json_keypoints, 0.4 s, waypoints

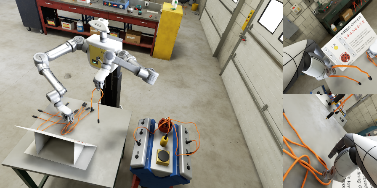R 689 44 78, 24 5 -97, -8 100 3, 22, tips 14 24 134, 16 78 136, 7 47 80, -11 43 71. L 576 268 433, 0 1 -100, -100 3 0, 0, tips 18 -44 134, 18 -55 136, 7 -48 68, -11 -47 61. Base. Camera 1325 742 1200, -73 -17 -66, -34 93 14
{"right": {"points": [660.3, 37.7, 193.9, 690.8, 22.5, 76.9, 687.6, 64.8, 78.3], "thumb": [14.2, 23.6, 134.0], "index": [16.4, 78.0, 135.5], "middle": [6.9, 46.6, 80.2], "ring": [-10.5, 43.3, 71.0]}, "left": {"points": [575.8, 267.0, 552.7, 566.2, 268.1, 432.6, 586.1, 267.5, 432.7], "thumb": [17.5, -44.4, 134.2], "index": [18.4, -55.3, 135.6], "middle": [7.1, -48.4, 67.7], "ring": [-11.3, -46.7, 60.5]}, "base": [0.0, 0.0, 0.000]}

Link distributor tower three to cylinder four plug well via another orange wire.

{"right": {"points": [634.1, -38.2, 319.1, 649.7, -56.2, 199.6, 660.0, -14.9, 202.3], "thumb": [14.0, 23.8, 133.9], "index": [16.6, 77.8, 135.0], "middle": [6.9, 46.6, 80.7], "ring": [-10.5, 43.3, 71.1]}, "left": {"points": [575.5, 266.6, 553.0, 565.9, 267.7, 432.9, 585.9, 267.1, 433.0], "thumb": [22.1, -80.3, 115.2], "index": [25.8, -18.5, 114.4], "middle": [7.1, -48.3, 67.4], "ring": [-11.2, -46.0, 60.4]}, "base": [0.0, -0.2, 0.000]}
